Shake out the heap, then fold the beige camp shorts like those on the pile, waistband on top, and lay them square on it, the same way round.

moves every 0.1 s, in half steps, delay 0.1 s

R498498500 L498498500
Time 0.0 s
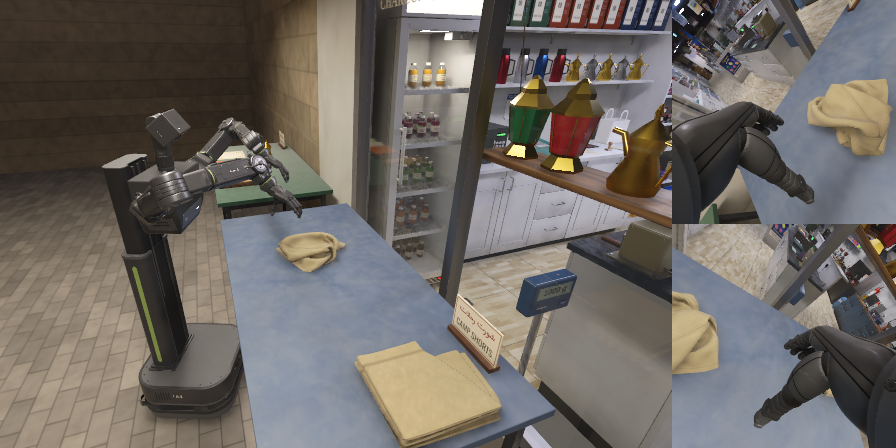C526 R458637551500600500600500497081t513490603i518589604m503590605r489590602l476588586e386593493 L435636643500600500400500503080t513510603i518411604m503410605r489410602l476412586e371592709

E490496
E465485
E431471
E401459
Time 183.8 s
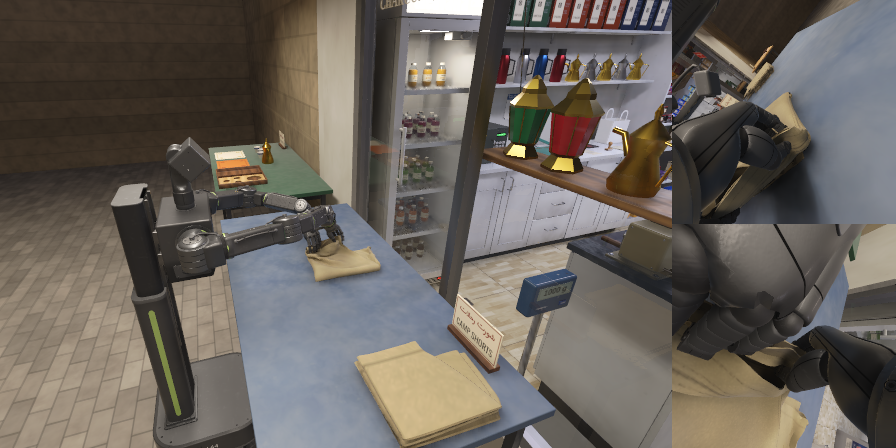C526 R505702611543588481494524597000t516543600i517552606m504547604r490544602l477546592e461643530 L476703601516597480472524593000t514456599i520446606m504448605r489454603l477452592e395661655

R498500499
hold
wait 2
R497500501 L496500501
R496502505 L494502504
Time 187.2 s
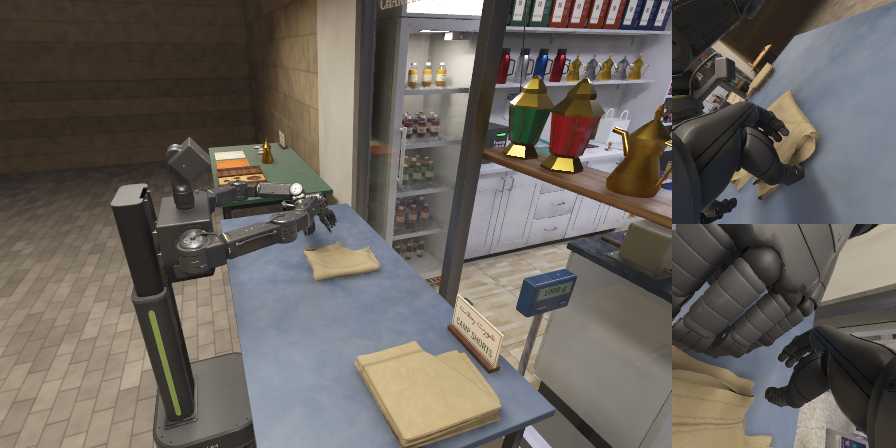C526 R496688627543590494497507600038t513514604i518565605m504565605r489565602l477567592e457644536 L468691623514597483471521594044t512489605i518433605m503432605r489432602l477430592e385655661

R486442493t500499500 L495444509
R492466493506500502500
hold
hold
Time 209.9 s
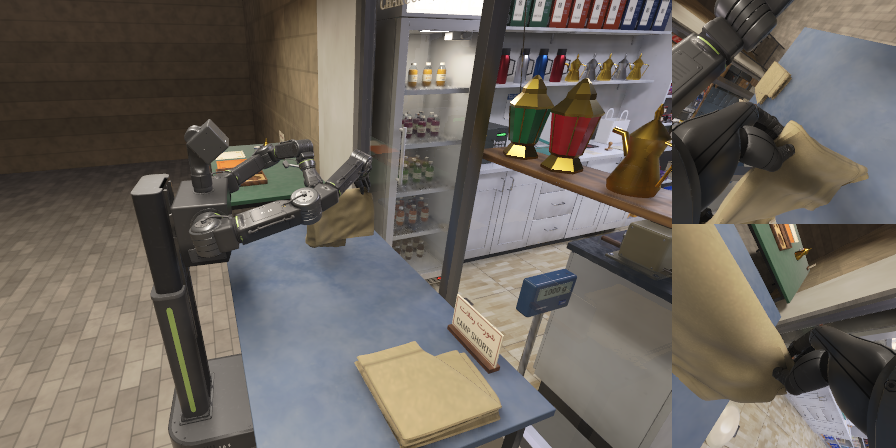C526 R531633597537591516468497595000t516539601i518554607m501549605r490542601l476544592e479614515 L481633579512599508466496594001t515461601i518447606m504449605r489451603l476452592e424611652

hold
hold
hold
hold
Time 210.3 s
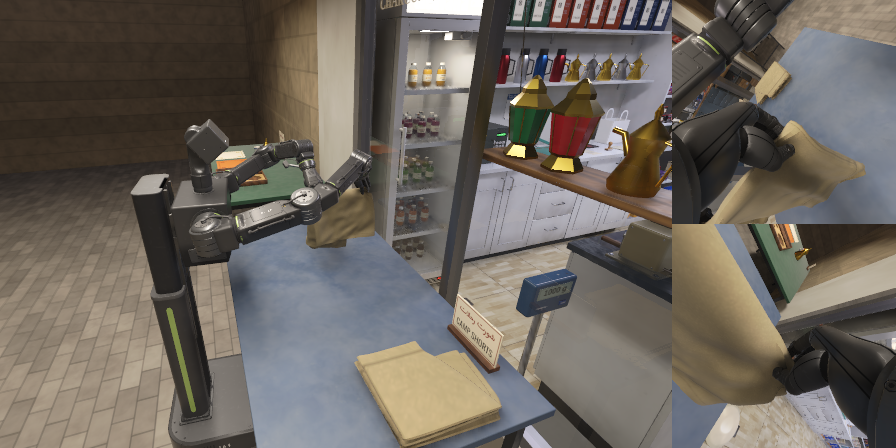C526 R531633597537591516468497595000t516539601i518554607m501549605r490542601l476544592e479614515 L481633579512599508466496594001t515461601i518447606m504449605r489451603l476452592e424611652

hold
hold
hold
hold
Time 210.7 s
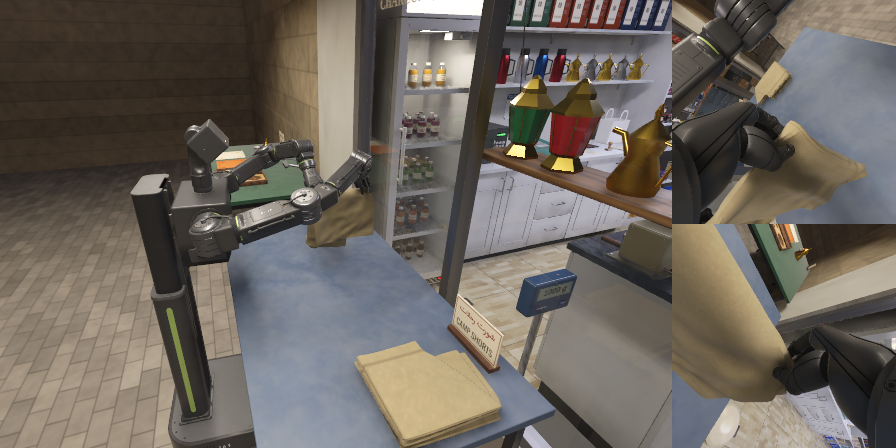C526 R531633597537591516468497595000t516539601i518554607m501549605r490542601l476544592e479614515 L481633579512599508466496594001t515461601i518447606m504449605r489451603l476452592e424611652

hold
hold
hold
hold
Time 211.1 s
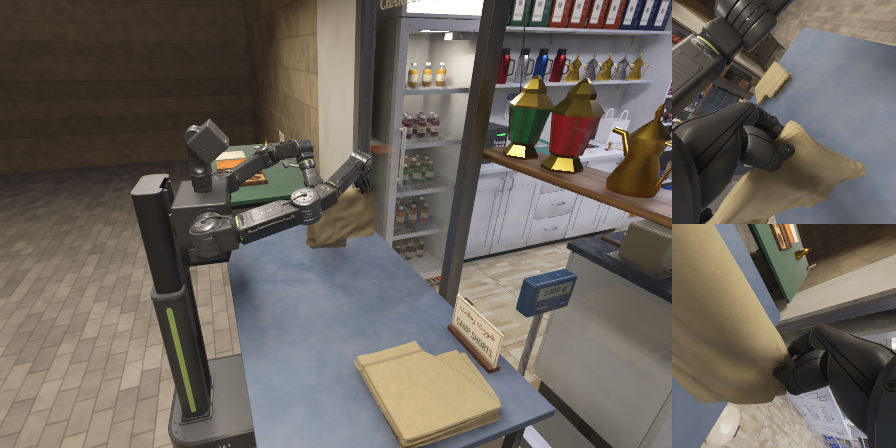C526 R531633597537591516468497595000t516539601i518554607m501549605r490542601l476544592e479614515 L481633579512599508466496594001t515461601i518447606m504449605r489451603l476452592e424611652

hold
hold
hold
hold
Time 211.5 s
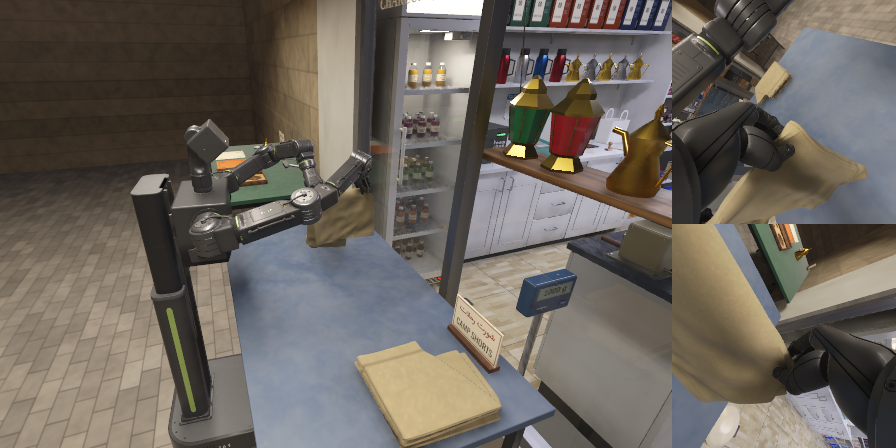C526 R531633597537591516468497595000t516539601i518554607m501549605r490542601l476544592e479614515 L481633579512599508466496594001t515461601i518447606m504449605r489451603l476452592e424611652

hold
hold
hold
hold
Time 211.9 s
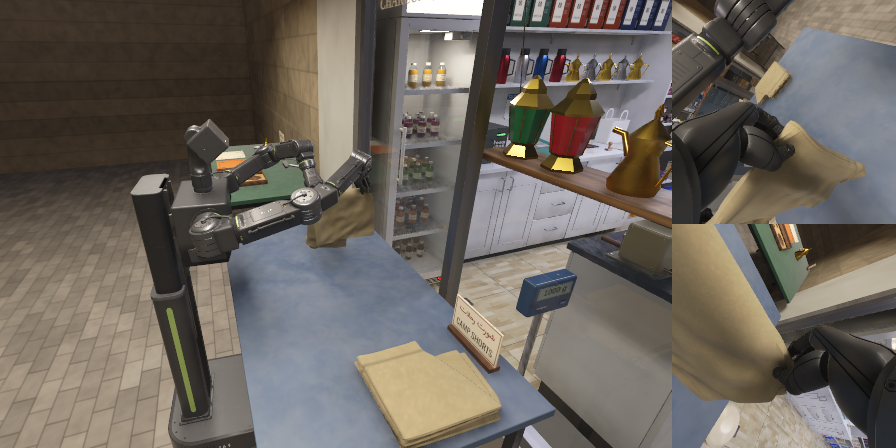C526 R531633597537591516468497595000t516539601i518554607m501549605r490542601l476544592e479614515 L481633579512599508466496594001t515461601i518447606m504449605r489451603l476452592e424611652

hold
hold
hold
B500497500
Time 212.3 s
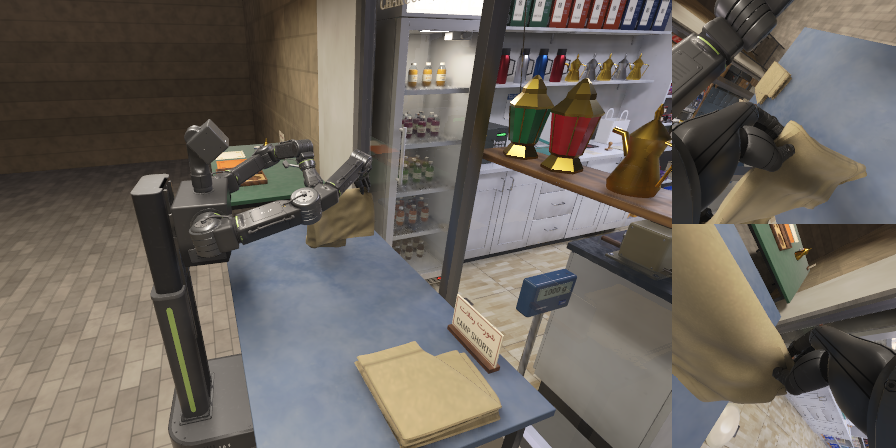C526 R531633597537591516468497595000t516539601i518554607m501549605r490542601l476544592e479614515 L481633579512599508466496594001t515461601i518447606m504449605r489451603l476452592e424611652

B501490500
B502480500
B503471500
Li498527488 B503463500
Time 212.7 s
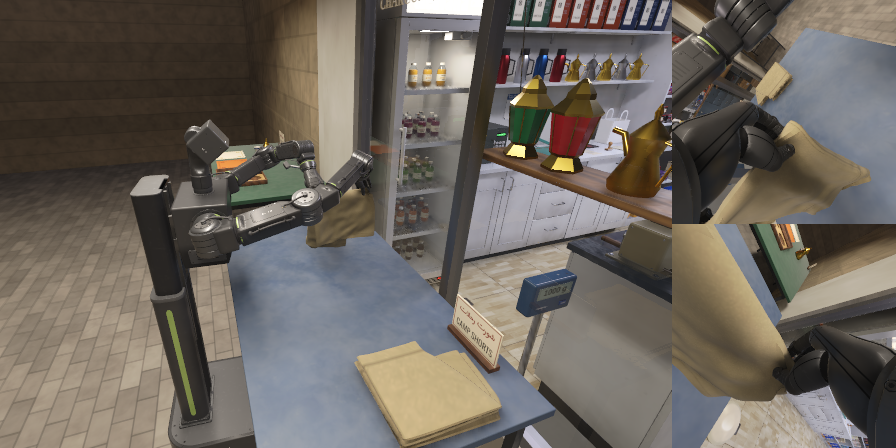C526 R532633595538591515468497595000t516539601i517554607m501549605r490542601l476544592e481614511 L482633577512599508466497594001t515461601i518447606m504449605r489451603l476452592e426611648

B504455500
R497500495 Lr501504499 B504448500
Ll501501500 B505442500
B506438500
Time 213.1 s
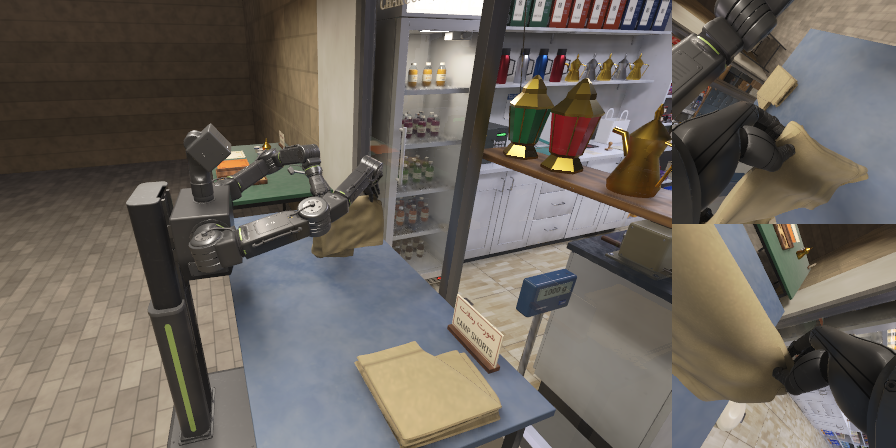C526 R540633574537591516468497595000t516539601i517554607m501549605r490542601l476544592e487614493 L489634556512599508466497594001t515462601i519447606m504449605r489451604l476452592e432610631

B506434501
B506430501
B506428500
B507428500
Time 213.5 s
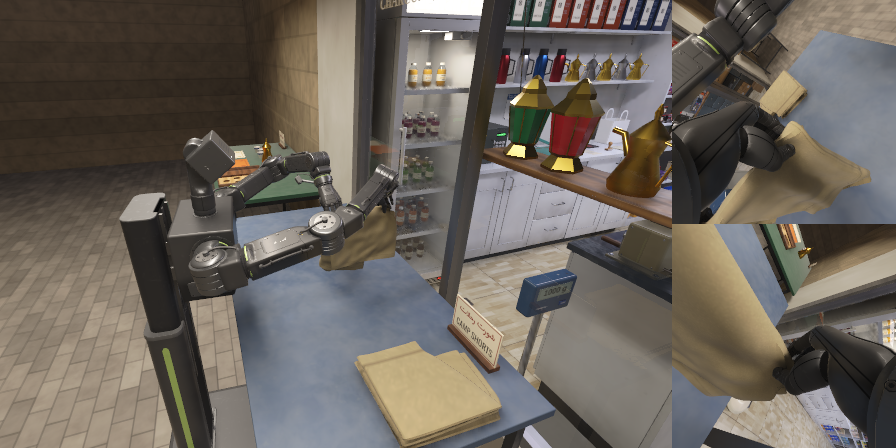C526 R549633547537591516468497595000t516539601i517554607m501549605r490542601l476544592e496614467 L499634529512599508465497594001t515462601i519447606m504449605r489451604l477453592e441611605

B506429500
B506430500
B506433500
B506437500
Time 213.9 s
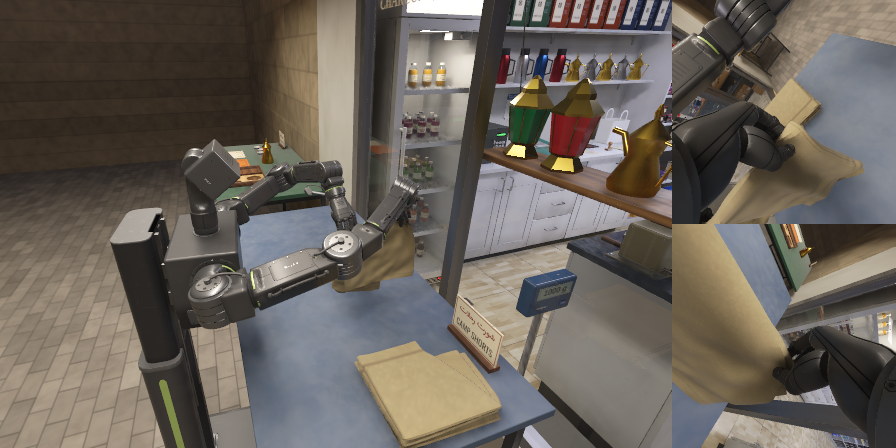C526 R560633518537591516468497595000t516539601i517554607m501549605r490542601l476544592e506614439 L509634500512599508465496594001t515462601i519447606m504449605r489451604l477453592e451611576

B505442500
B504448500
B504455500
B504463500
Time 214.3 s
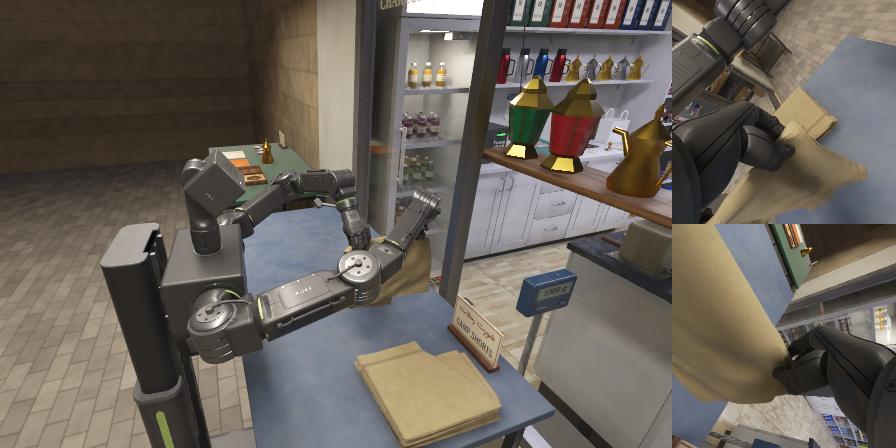C526 R568633495537591516468496595000t516539601i517554607m501549605r490542601l476544592e515614415 L517633477511599508465496594001t515462601i519447606m504449605r489451604l477453592e460611553

B503471500
B502480500
B501489500
hold
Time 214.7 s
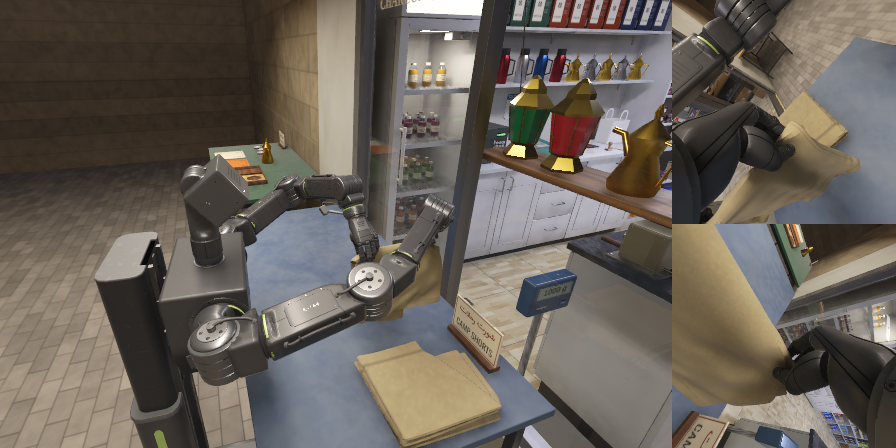C526 R572633485537591516468496595000t516539601i518554607m501549605r490542601l476544592e519614403 L522633467511599508465496594001t515462601i519447606m504449605r489451604l477453592e464611541

hold
hold
hold
hold
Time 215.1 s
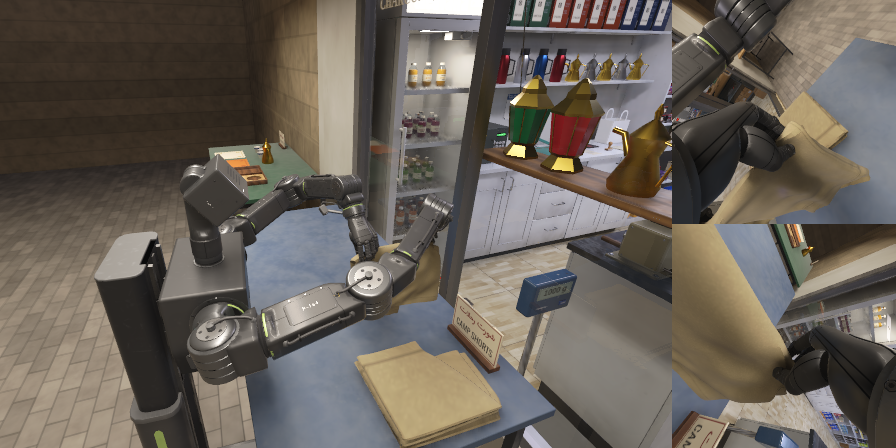C526 R571633486537591516468497595000t516539601i517554607m501549605r490542601l476544592e520614402 L521633468512599508465497594001t515462601i519447606m504449605r489451604l477453592e465611540

R498498493
hold
hold
hold
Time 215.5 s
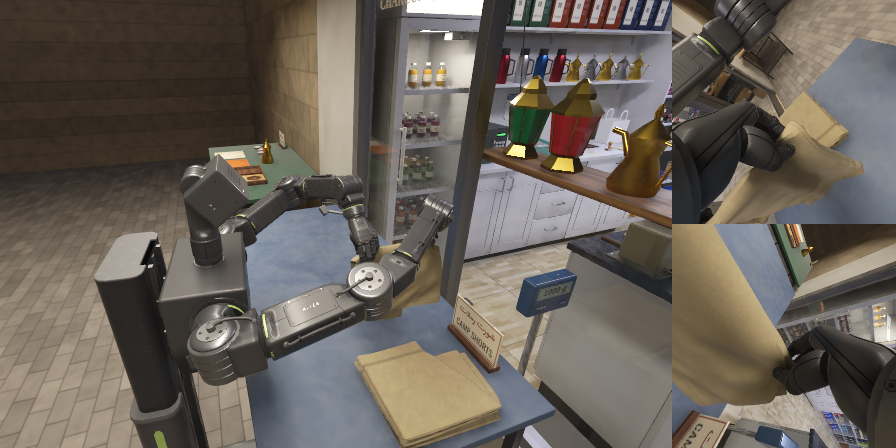C526 R571633485537591516468497595000t516539601i517554607m501549605r490542601l476544592e520614402 L521634467512599508466496594001t515462601i519447606m504449605r489451604l477453592e465611540

hold
L499498498
hold
hold
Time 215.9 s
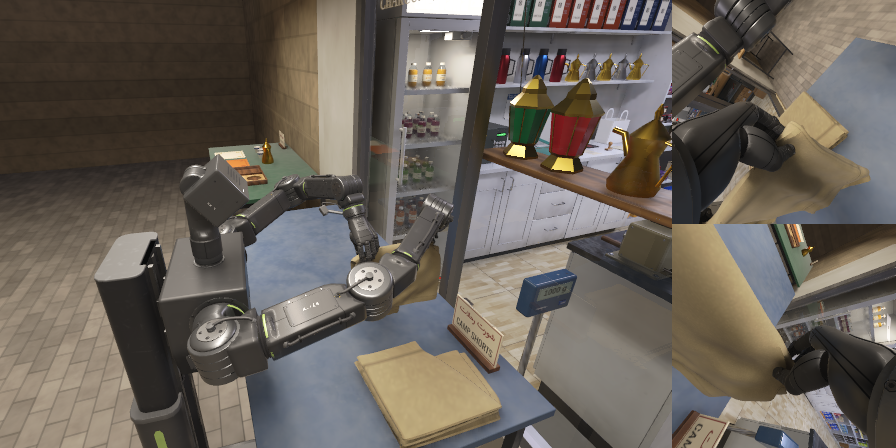C526 R572633485537591516468497595000t516539601i517554607m501549605r490542601l476544592e520614402 L521634467512599508466496594001t515462601i519447606m504449605r489451604l477453592e465611540

hold
hold
hold
hold
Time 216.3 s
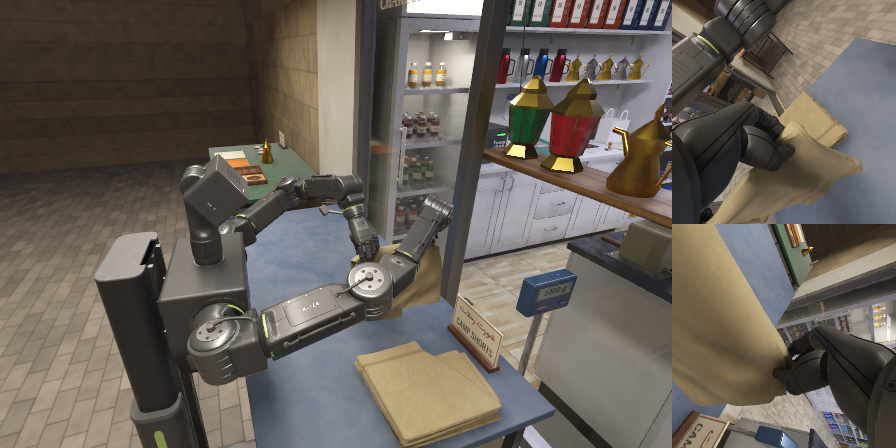C526 R572633485537591516468497595000t516539601i517554607m501549605r490542601l476544592e520614402 L521634467512599508466496594001t515462601i519447606m504449605r489451604l477453592e465611540

hold
hold
hold
hold
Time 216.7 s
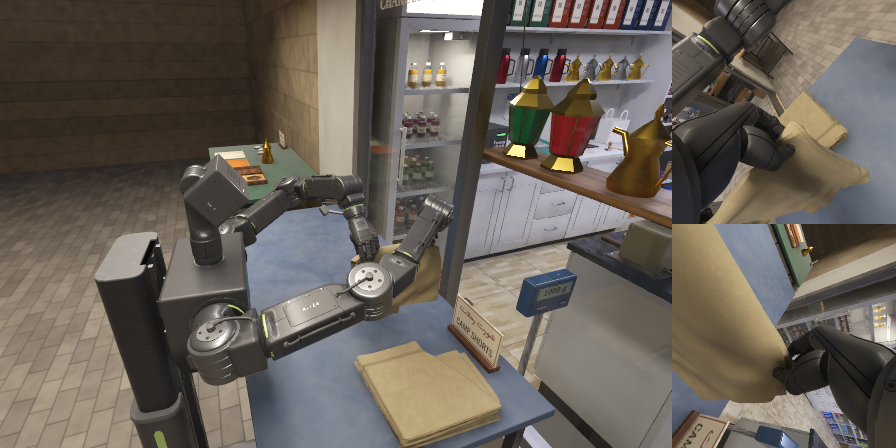C526 R572633485537591516468497595000t516539601i517554607m501549605r490542601l476544592e520614402 L521634467512599508466496594001t515462601i519447606m504449605r489451604l477453592e465611540

hold
hold
hold
hold
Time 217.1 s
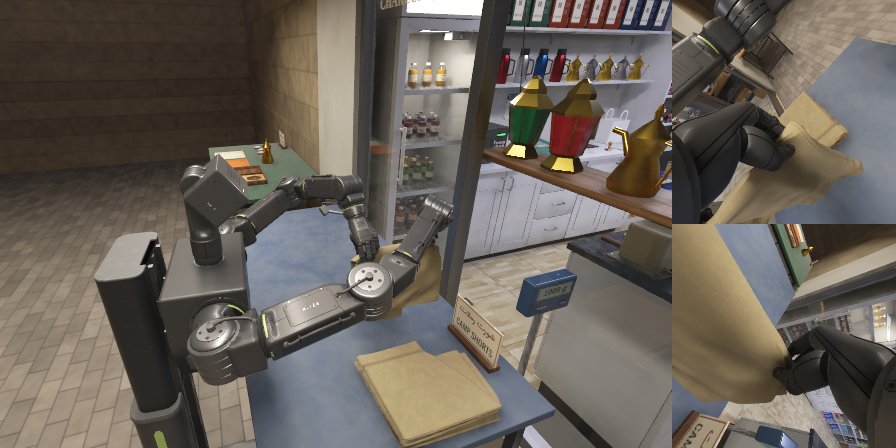C526 R572633485537591516468497595000t516539601i517554607m501549605r490542601l476544592e520614402 L521634467512599508466496594001t515462601i519447606m504449605r489451604l477453592e465611540

hold
hold
hold
hold
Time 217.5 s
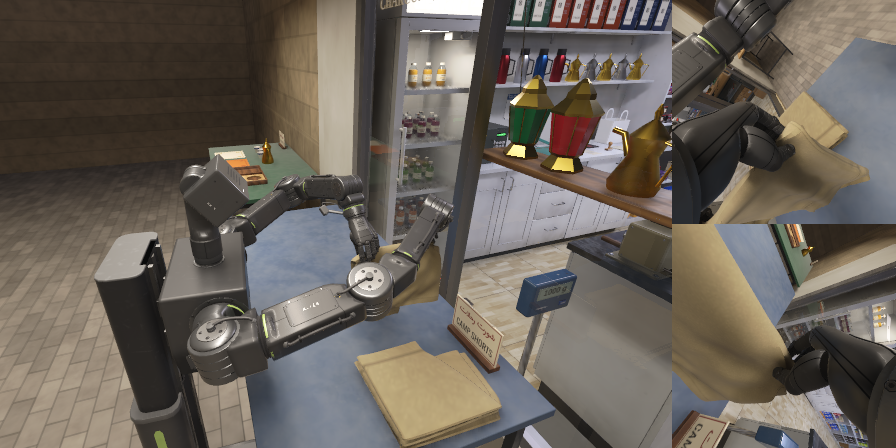C526 R572633485537591516468497595000t516539601i517554607m501549605r490542601l476544592e520614402 L521634467512599508466496594001t515462601i519447606m504449605r489451604l477453592e465611540

hold
hold
hold
hold
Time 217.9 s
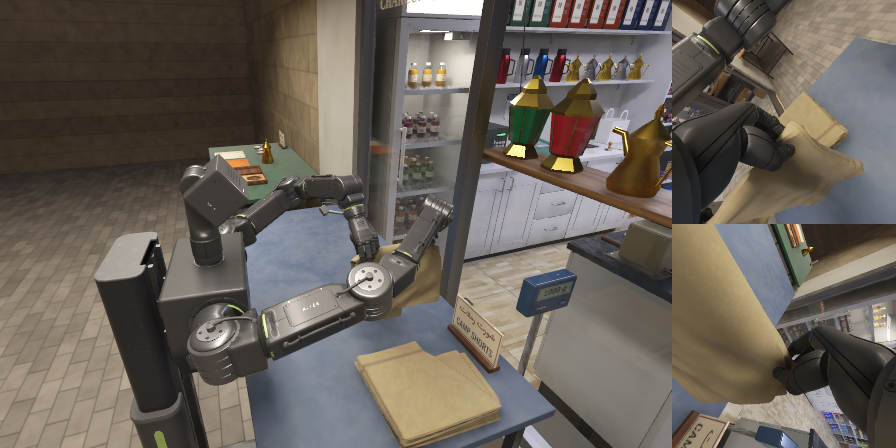C526 R572633485537591516468497595000t516539601i517554607m501549605r490542601l476544592e520614402 L521634467512599508466496594001t515462601i519447606m504449605r489451604l477453592e465611540

hold
hold
hold
hold
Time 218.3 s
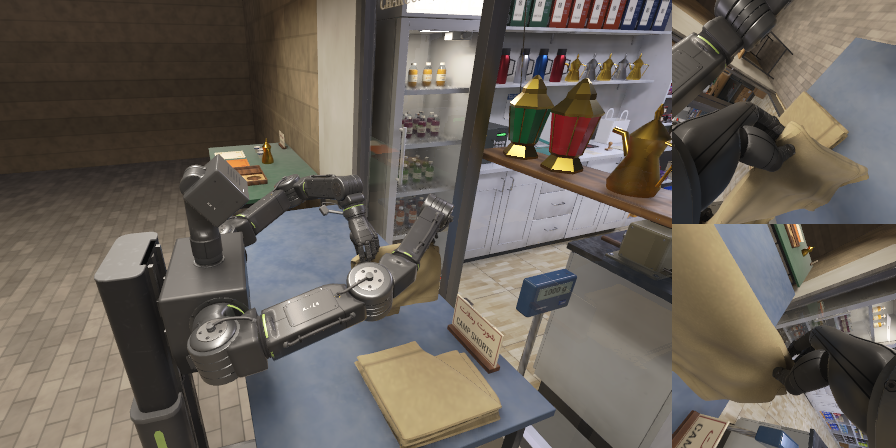C526 R572633485537591516468497595000t516539601i517554607m501549605r490542601l476544592e520614402 L521634467512599508466496594001t515462601i519447606m504449605r489451604l477453592e465611540

hold
hold
hold
hold
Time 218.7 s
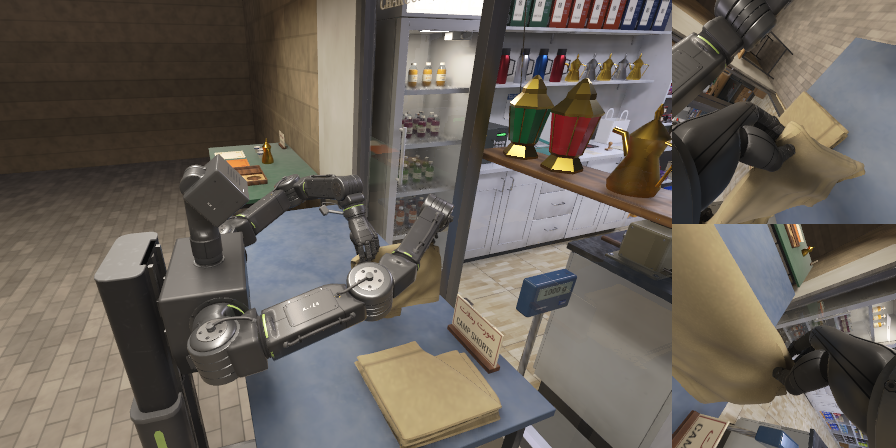C526 R572633485537591516468497595000t516539601i517554607m501549605r490542601l476544592e520614402 L521634467512599508466496594001t515462601i519447606m504449605r489451604l477453592e465611540

hold
hold
hold
R495498486 L492498490
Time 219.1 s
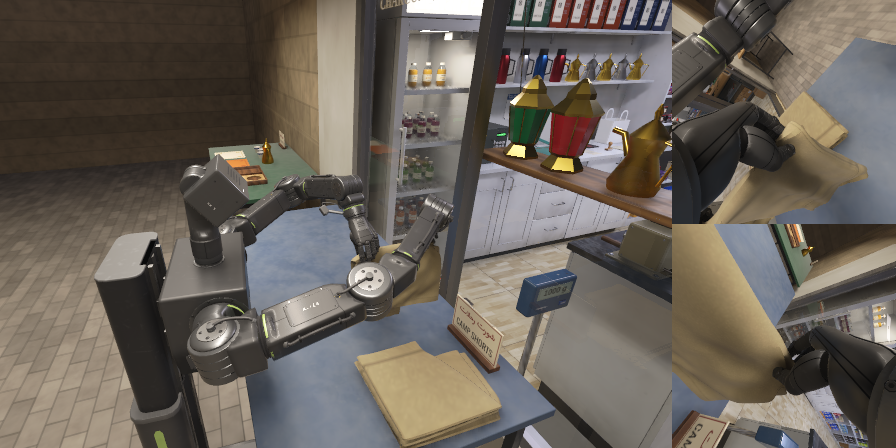C526 R572633485537591516468497595000t516539601i517554607m501549605r490542601l476544592e520614402 L521634467512599508466496594001t515462601i519447606m504449605r489451604l477453592e465611540

R493500473 L488498482
R493502463 L488498476
R497502458 L491500471
R504504453 L499502465
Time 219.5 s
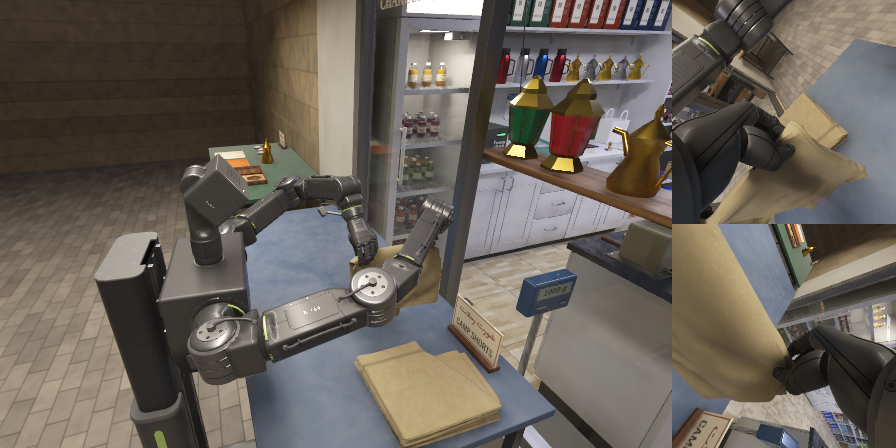C526 R571634482538591516468497595000t516539601i517554607m501549605r490542601l476544592e521615398 L520634465512599508466496594001t515462601i519447606m504449605r489451604l477453592e465610539

R509506449 L506504460
R515508444 L512506454500502500500
R518510439501502498500 L517510444
R519514435 L519512437
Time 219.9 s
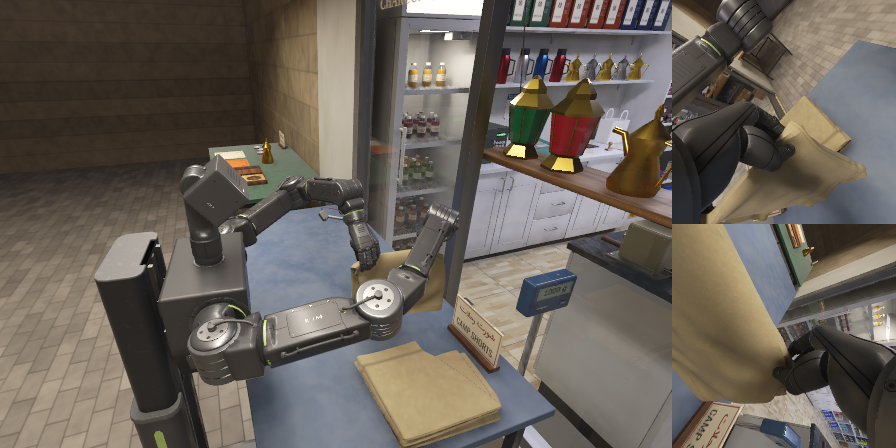C526 R573635475538591516468497595000t516539601i517554607m501549605r490542601l476544592e523617391 L522635459511599508466496594001t515462601i519447606m504449605r489451604l477453592e468610537

R520516433 L520516433499500502500
R519518435 L520516433e543492453
R520518439501502498500 L519518435
R517520444e503514457 L517518442500502500500
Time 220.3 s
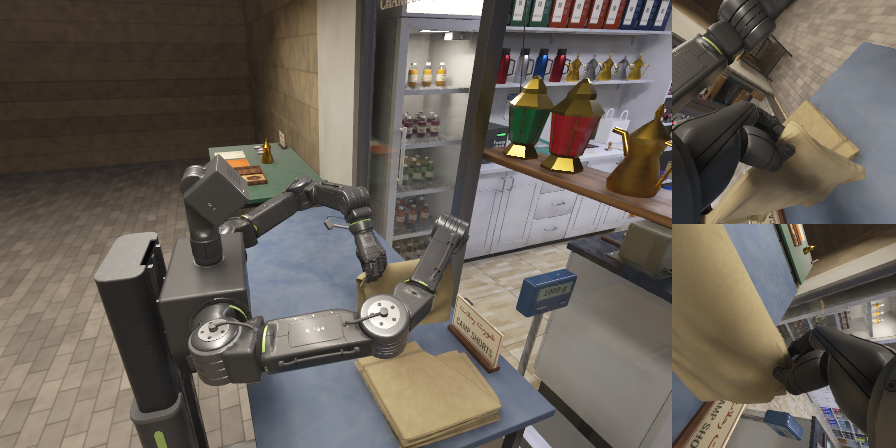C526 R576637465538591516469497595000t516539601i517554607m501549605r490541601l476544592e525619382 L525637449510599508466496594001t515462601i519447606m504449605r489451604l477453592e475609530

R515520452e501510463 L513518450
R510520461 L511520459
R508518469 L509518467
R507520473 L507518473
